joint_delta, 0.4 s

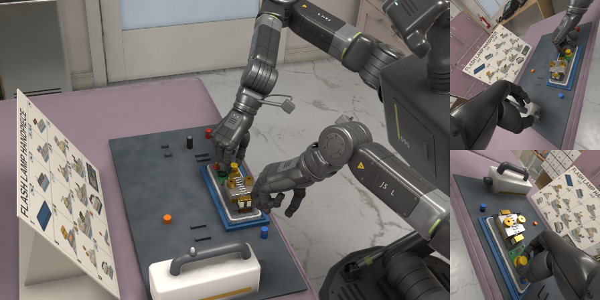R joints 135 59 -118 125 73 -49 44, 510 -176 66, -1 -1 -100, 87 50 -2, 8, tips 15 29 124, 16 59 125, 7 45 62, -10 42 56, -22 42 51. L joints 125 48 -86 115 89 -68 30, 522 107 180, 0 1 -100, -76 65 1, 25, tips 15 -27 124, 24 -67 125, 6 -67 125, -10 -40 66, -22 -39 59. Torso joints 94. Camera 922 867 950, -28 -75 -60, -94 33 3

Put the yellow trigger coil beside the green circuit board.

R499500500500501501497504t500498500i500503500m500500500r500500500l500500500 L500500500500500500500499t500500500i500500500m500500500r500500500l501500500
